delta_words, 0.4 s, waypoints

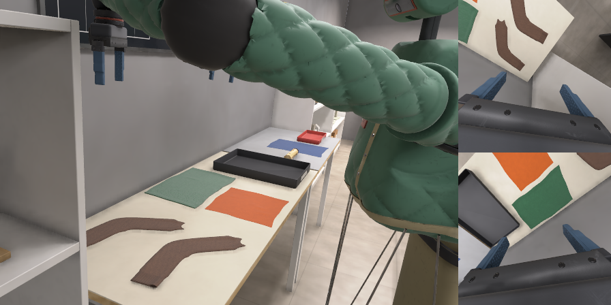R -24 119 1604, -9 99 -5, -73 -10 -67, 110. L -284 85 867, 0 100 0, -6 0 -100, 110. Base. Camera 618, 2 28 96, 100 -8 0

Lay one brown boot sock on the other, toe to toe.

R right 13 down 38 away 5 tipnear 3 cw 13 L right 0 tipaway 0 B500500500
